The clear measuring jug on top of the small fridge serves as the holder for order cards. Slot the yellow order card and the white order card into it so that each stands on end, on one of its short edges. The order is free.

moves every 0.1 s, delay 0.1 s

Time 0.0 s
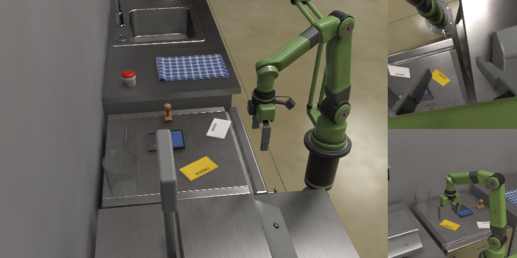C537 R552713524500600500512500401104

hold
R499501502500502500500
R498502506500504500500
R494505513500509500500
R491507520500514500478
R488509525500518500500
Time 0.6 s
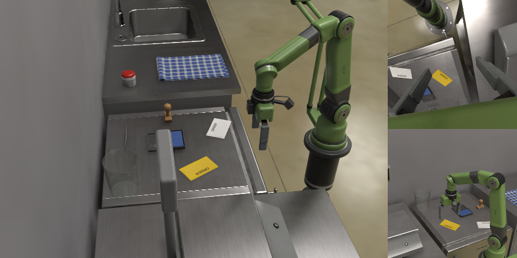C537 R550714527500600500504500400102

R488510528500520500500
R487510530500520500500
R487510530500520500500
R486510530501520500500
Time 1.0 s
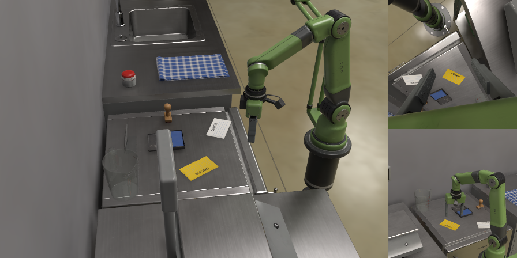C537 R545718538500600499478499402082

R486511530501521500500
R486511530501521500500
R487511530500521500500
R486512531500520500500
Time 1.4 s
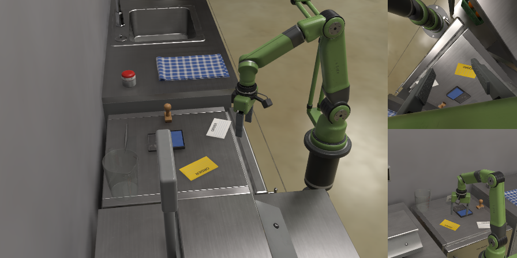C537 R540722550500600500452500412082

R486512531500520501500
R486513531501520501500
R486513531501520500500
R486514531500520500500
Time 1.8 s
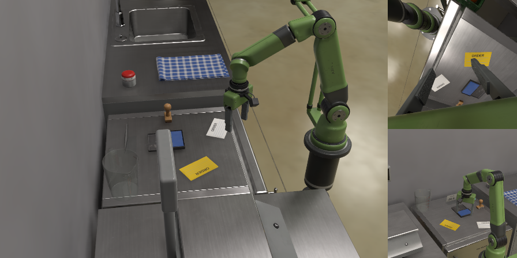C537 R535727562500600500430500429082

R486514530500521500500
R487516530500521500500
R486517530501520500500
R486519530501520500500
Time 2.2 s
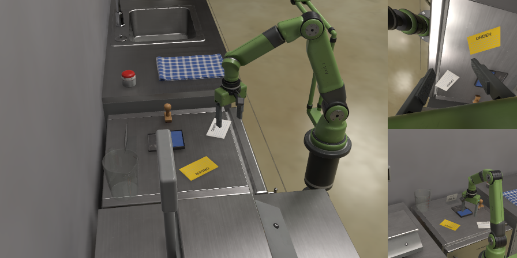C537 R530733573500600499413500451082

R487520530501520500500
R487522529500521501500
R488524527500520501500
R488527526500521501500
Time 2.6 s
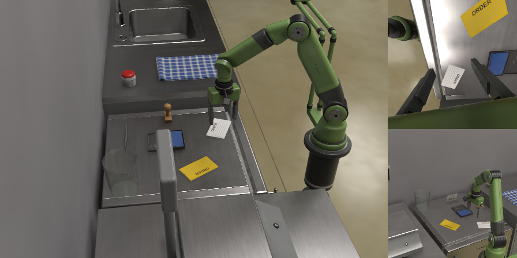C537 R525741585500600500403500477082

R489529524501520500500
R490531521501520500500
R492534518500520500500
R494535514500520500500
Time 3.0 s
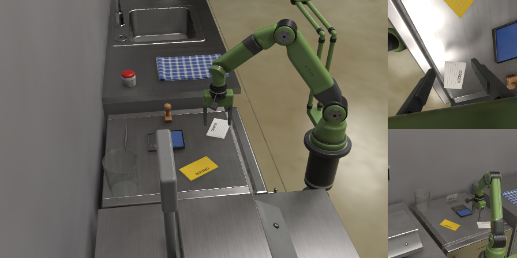C537 R521753594500600500400500504082

R496534510500518500500
R497528505500514500500
R499520503500510501500
R499511501501506501500
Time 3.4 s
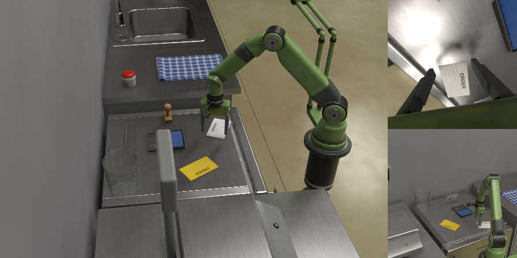C537 R519765597500600500404501526082

R500505500
hold
hold
hold
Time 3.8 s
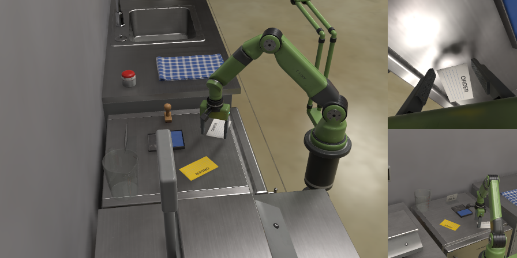C537 R519767598500600500405500530082

R501504498
R502508497
R502510497
R501508499
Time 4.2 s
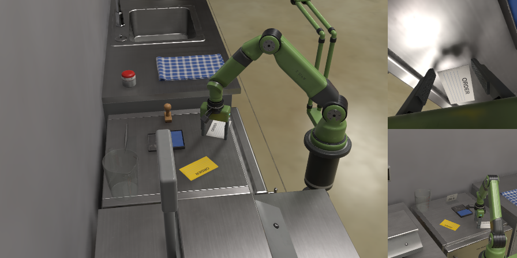C537 R520769597500600500404500530082

R500505499
R500503500
R500502500499500500493
hold
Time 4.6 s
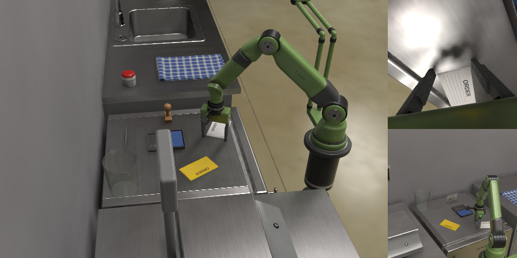C537 R520770597500600500404500529082

R500502500500500500500
hold
hold
hold
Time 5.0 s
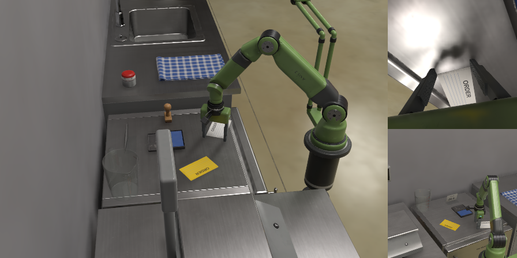C537 R520770597500600500404500529076

R499493499499501501500
R498483498497501502500
R494466494494503504500
R490454490492503506500
R484446485490504507500
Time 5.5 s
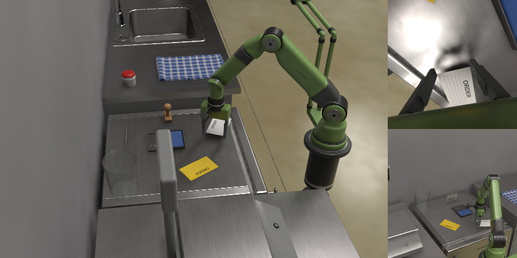C537 R518762595496600495405498532076

R480445480489505508500
R474446475488506508500
R470449471488505508500
R466453468488505509500
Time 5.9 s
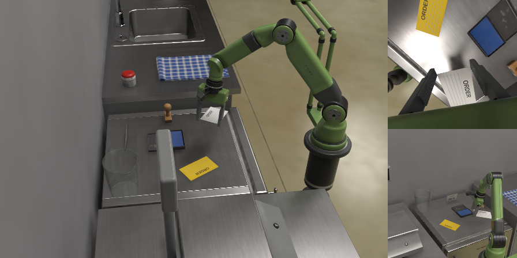C537 R510741587485597482408493539076

R464456465487506509500
R462459463486506510500
R460462462486506510500
R458465461486506510500
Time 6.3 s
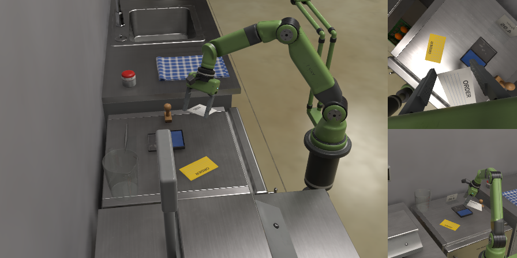C537 R496724574472590467412490547076

R457467460485507510500
R456469459485507511500
R455471459485507512500
R453473458484507512500
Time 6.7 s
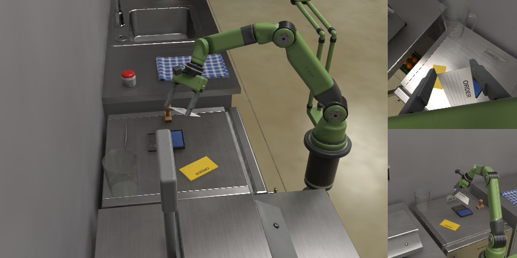C537 R479711558457578454419488557076

R454475459484508512500
R453478459483508512500
R453480459483508513500
R454484460483508513500
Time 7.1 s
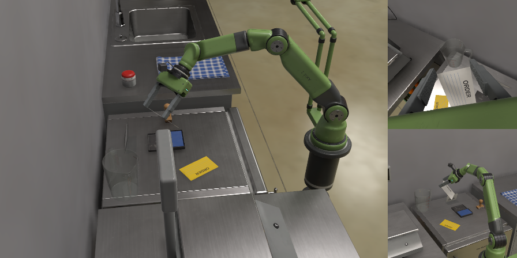C537 R461702542441558444427489567076

R455486461484508513500
R456489463484508512500
R457491464484508512500
R460495466484507512500
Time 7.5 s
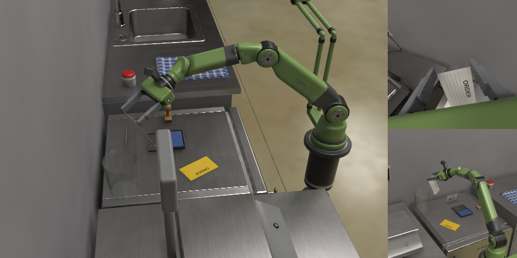C537 R444696527427535441435494576076

R465498471486507511500
R474500479490505508500
R483501487493504505500
R491501495
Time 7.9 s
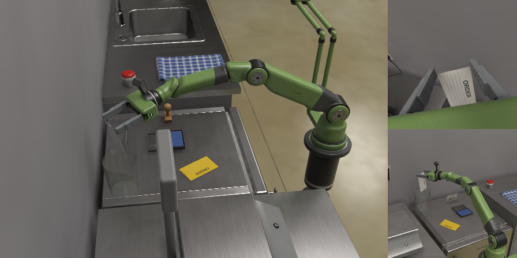C537 R432695516420516442441499581076

hold
hold
hold
hold
hold
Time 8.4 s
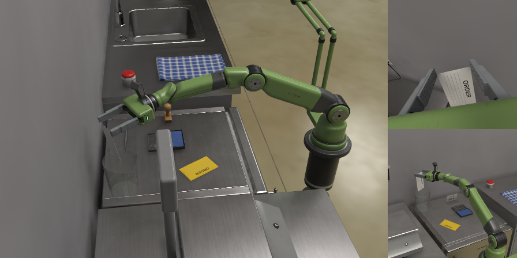C537 R430695516419513443443500582076

hold
R500501500
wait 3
R499509500
R498519500
R498536499
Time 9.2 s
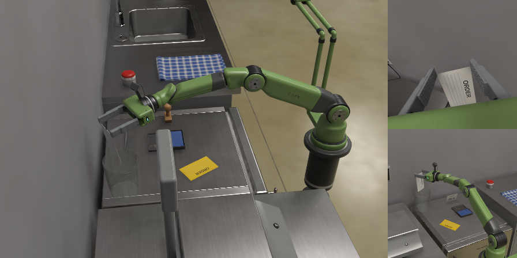C537 R430699516419514443443500582076

R498547499
R499556498
R499554499
R500548500
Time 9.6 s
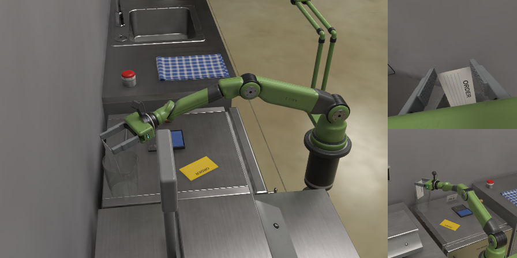C537 R429718515419514443443500582076

R500538501
R500525500
R500515500
R500507500
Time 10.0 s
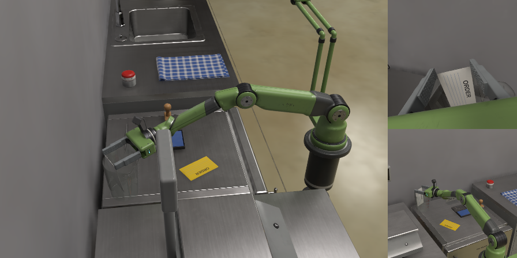C537 R429729515419513443443500582076

R500504500500500500506
hold
hold
hold
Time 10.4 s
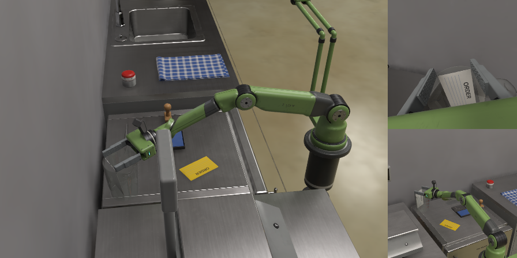C537 R429730515419513443443500582082

hold
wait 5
R504495502501500498500
R509490505503500495500
R519483510506500491500
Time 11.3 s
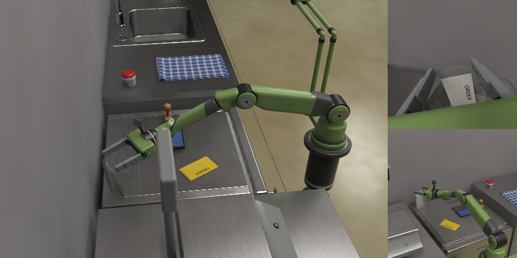C537 R431729516419516443443501582082

R528484515510500487500
R538488518512500484500
R542498520512500483500
R544507519512499483500
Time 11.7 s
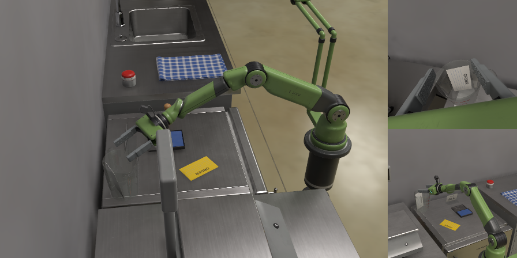C537 R444724522424539447443500582082

R543514518513499483500
R541520517513499482500
R537523515512500483500
R535524514512500483500
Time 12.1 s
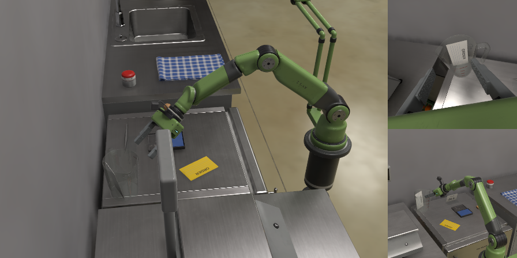C537 R459730529436562455442500582082

R533525512512500484500
R531526512512499484500
R530528511512499483500
R529528512512500483500
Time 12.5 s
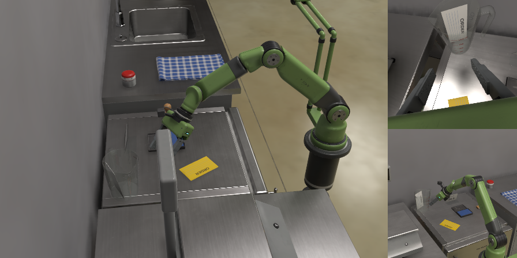C537 R472740533452581466441500581082

R528529511512500483500
R526531511513500482500
R524531510513500482500
R521530510513500483500
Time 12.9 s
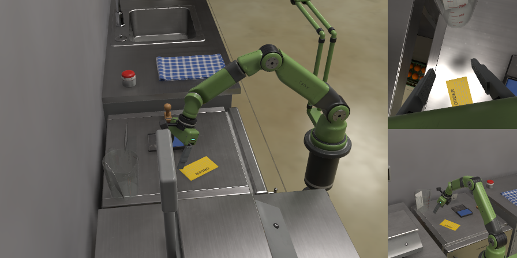C537 R482752537472594480442500581082

R519531509513499483500
R515530507512499484500
R511526506511500486500
R507519504508500489500
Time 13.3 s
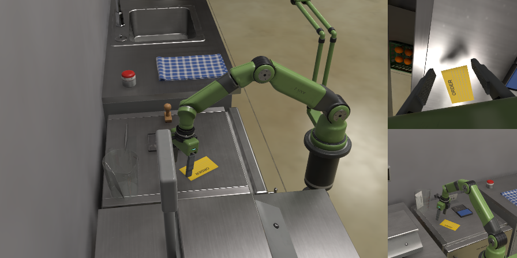C537 R488763540493600495441500581082

R504512503505500493500
R502506501
R501502500501500499500
hold
